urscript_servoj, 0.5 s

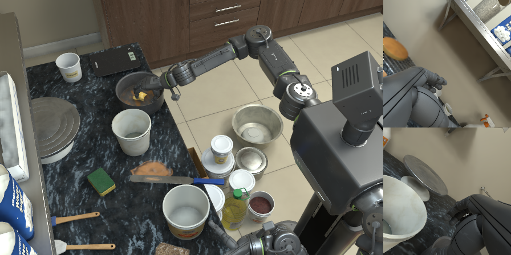R joints 96 101 -110 105 35 -36 60, 465 -586 188, 29 -18 -94, 85 -41 34, 47, tips 12 9 104, 17 69 106, 3 69 105, -11 69 102, -23 71 92. L joints 28 34 -38 141 -8 -70 143, 499 73 346, 65 -76 1, -75 -64 13, 81, tips 13 10 103, 18 -89 104, 3 -89 105, -11 -90 102, -24 -88 86. Torso joints 822. Camera 661 390 1255, -23 -57 -79, -93 36 1
servoj([1.6814, 1.7607, -1.9123, 1.8260, 0.6190, -0.6311, 1.0557]) # right
rq_move(107) # right
set_thumb([0.012, 0.009, 0.104]) # right
set_index([0.017, 0.069, 0.106]) # right
set_middle([0.003, 0.069, 0.105]) # right
set_ring([-0.011, 0.069, 0.102]) # right
set_little([-0.023, 0.071, 0.092]) # right
servoj([0.4905, 0.5872, -0.6633, 2.4635, -0.1437, -1.2184, 2.4973]) # left
rq_move(0) # left
set_thumb([0.013, 0.010, 0.103]) # left
set_index([0.018, -0.089, 0.104]) # left
set_middle([0.003, -0.089, 0.105]) # left
set_ring([-0.011, -0.090, 0.102]) # left
set_little([-0.024, -0.088, 0.086]) # left
set_torso([0.822])

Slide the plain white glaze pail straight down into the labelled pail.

servoj([1.6473, 1.7233, -1.9106, 2.0197, 0.5293, -0.6871, 1.1787]) # right
set_thumb([0.013, 0.010, 0.104]) # right
set_index([0.018, 0.069, 0.105]) # right
servoj([0.4911, 0.5863, -0.6642, 2.4640, -0.1443, -1.2198, 2.4966]) # left
